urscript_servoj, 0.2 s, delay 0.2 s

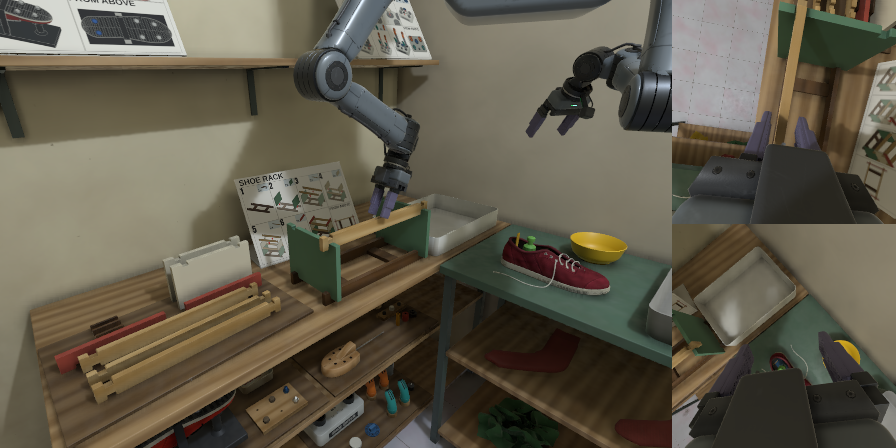R joints -29 -5 5 136 -59 -69 25, 329 -135 405, 49 28 -83, 50 -87 0, 94. L joints -42 24 -24 113 37 -93 145, 49 296 213, -39 23 -89, 51 86 -1, 36. Torso joints 779. Base. Camera -907 85 565, 88 31 -37, 32 -95 -3
servoj([-0.5048, -0.0825, 0.0853, 2.3803, -1.0285, -1.2043, 0.4313]) # right
rq_move(0) # right
servoj([-0.7329, 0.4227, -0.4139, 1.9728, 0.6484, -1.6281, 2.5268]) # left
rq_move(158) # left
set_torso([0.779])
set_base([0.000, 0.000, 0.0000])

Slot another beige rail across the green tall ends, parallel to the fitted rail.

servoj([-0.5032, -0.0840, 0.0876, 2.3804, -1.0332, -1.2050, 0.4337]) # right
servoj([-0.9501, 0.3738, -0.2067, 2.0896, 0.6783, -1.5567, 2.3390]) # left
